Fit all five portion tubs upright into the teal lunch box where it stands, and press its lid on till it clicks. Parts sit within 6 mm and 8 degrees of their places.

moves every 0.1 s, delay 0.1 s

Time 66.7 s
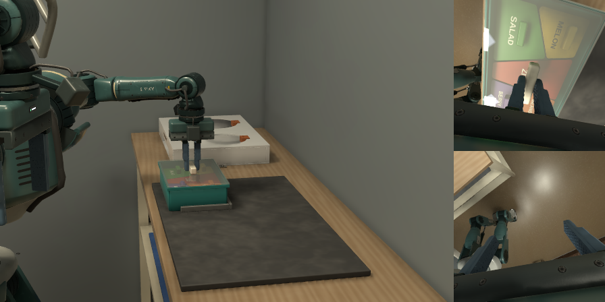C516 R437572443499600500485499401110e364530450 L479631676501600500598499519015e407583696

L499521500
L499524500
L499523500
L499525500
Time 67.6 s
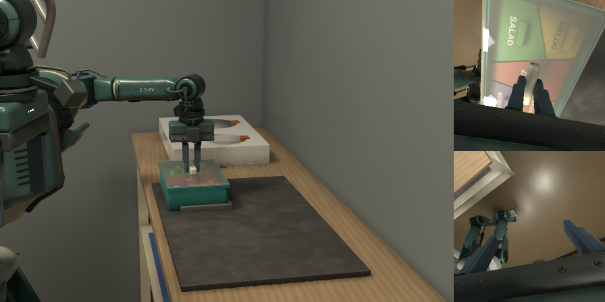C516 R437573442499600500485500401110e364530450 L479631676501600501598499519016e407583696

L499500500
L500497500
L500495500
hold
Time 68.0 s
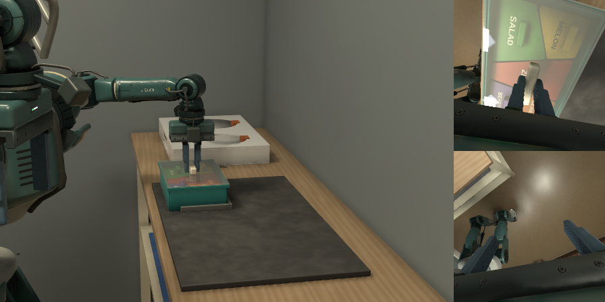C516 R438572443499600499484499401110e364530451 L479631676500600501598500519015e407583696

hold
hold
L500496499500500499535
hold
hold
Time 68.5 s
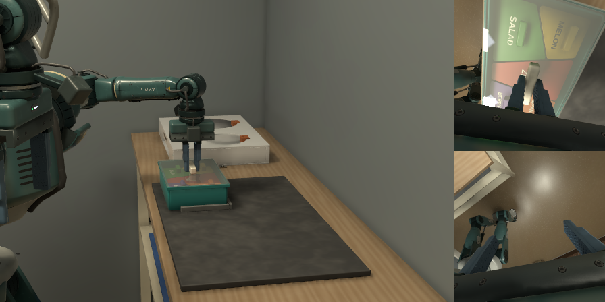C516 R438572443499600499485499401110e364530451 L479631676501600500598499519020e406583696

hold
hold
hold
L500500500
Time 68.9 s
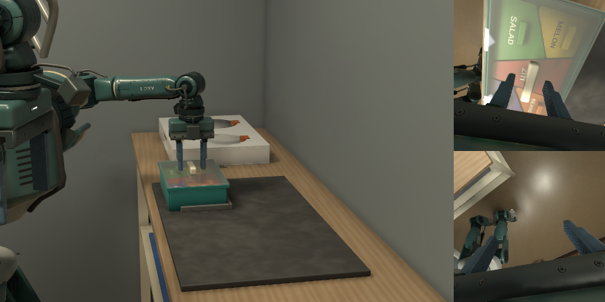C516 R438572443499600499485499401110e364530450 L479630676501600500598499519050e406583696

L500496500
L499489500
L497476501
L493465501e500502500
